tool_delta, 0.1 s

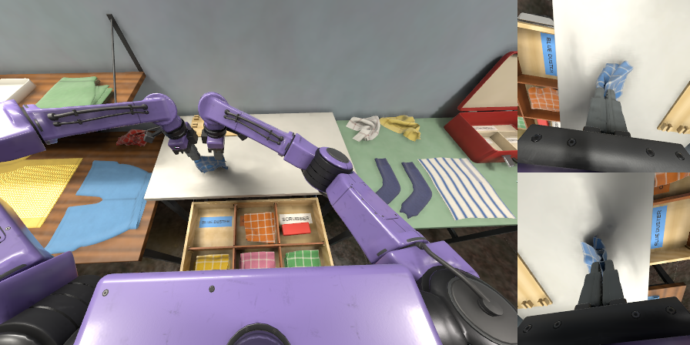R -148 511 393, -13 99 0, 4 1 -100, 7. L -235 512 390, 13 99 1, -3 0 100, 4. Base. Camera 749, 0 85 53, 100 0 0

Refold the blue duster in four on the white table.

R502527510499500500499 L501473509500500500502 B500500500
